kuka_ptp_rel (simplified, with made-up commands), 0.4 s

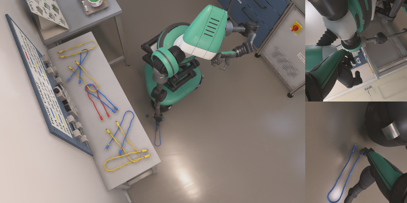R joints 41 19 -107 16 -24 12 -2, 261 -353 70, 41 -37 -83, -53 65 -55, 96, tips 15 -36 106, 23 129 107, 3 131 108, -12 131 104, -30 124 84. L joints 78 62 -28 137 -37 58 60, 383 16 911, 35 -89 -30, 93 37 0, 14, tips 18 -26 106, 17 -68 108, 6 -43 74, -10 -40 66, -21 -39 60. Torso joints 22. Base. Camera 727 -718 2209, -30 21 -93, 62 79 -2

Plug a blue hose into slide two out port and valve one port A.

R: PTP_REL {A1 0.10, A2 0.40, A3 -0.01, A4 0.75, A5 -0.02, A6 -0.34, A7 0.01}
R: SET_index({index_x 9.7, index_y 9.5, index_z -1.4})
R: SET_middle({middle_x -10.8, middle_y -3.6, middle_z 4.1})
L: PTP_REL {A1 0.29, A2 -0.05, A3 -0.06, A4 0.21, A5 -0.12, A6 -0.16, A7 0.33}
L: GRIP(14.2)
SET_base({forward -22.0, left -18.1, turn_left 2.02})
